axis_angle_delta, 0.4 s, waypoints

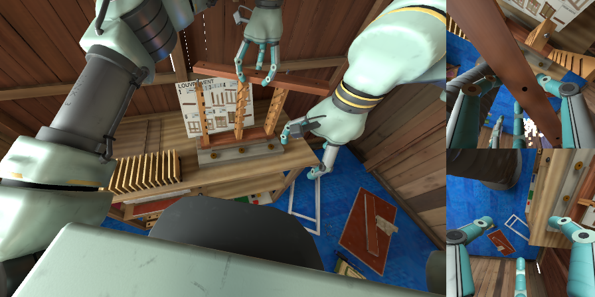R 346 -162 370, 5 0 -100, 100 0 5, 104, tips 0 -60 146, 52 30 146, -52 30 147. L 549 -13 451, 1 1 -100, 98 -18 1, 60, tips 0 38 150, 31 -22 149, -31 -22 149. Base. Camera 99 10 668, 60 10 -79, 16 -99 0

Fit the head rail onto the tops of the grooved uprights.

right position: 0.0 0.0 0.0; rotation: -0.99 0.09 0.11 0.1; gripper: 10.4; thumb: 0.0 0.0 0.0; index: 0.0 0.0 0.0; middle: 0.0 0.0 0.0
left position: 0.0 0.0 0.1; rotation: -0.99 -0.04 0.12 0.1; gripper: 4.5; thumb: 0.0 -2.0 -0.5; index: -0.5 1.3 -0.2; middle: 0.4 1.2 -0.2
base: 4.2 -10.8 11.8
